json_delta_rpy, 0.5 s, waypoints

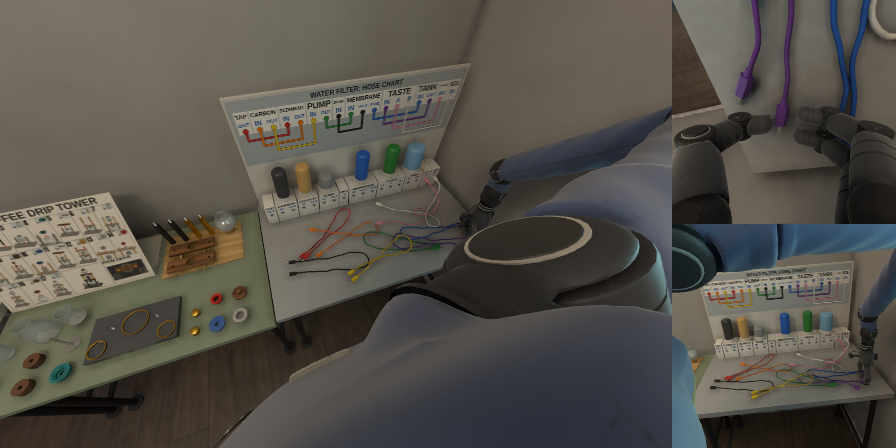R 280 -903 21, -9 3 -100, 83 -55 -9, 26, tips 0 -25 159, 15 23 161, -15 23 160. Base. Head -34 52. Camera 115 -55 905, 51 -35 -79, -57 -82 -1

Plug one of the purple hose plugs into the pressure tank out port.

{"arm": {"position": {"x": 6.7, "y": 12.3, "z": -1.3}, "rotation": {"roll": -3.0, "pitch": -3.7, "yaw": 6.5}, "thumb": {"thumb_x": 0.0, "thumb_y": -0.1, "thumb_z": 0.0}, "index": {"index_x": 0.0, "index_y": -0.6, "index_z": 0.3}, "middle": {"middle_x": 0.0, "middle_y": 0.5, "middle_z": 0.4}}}
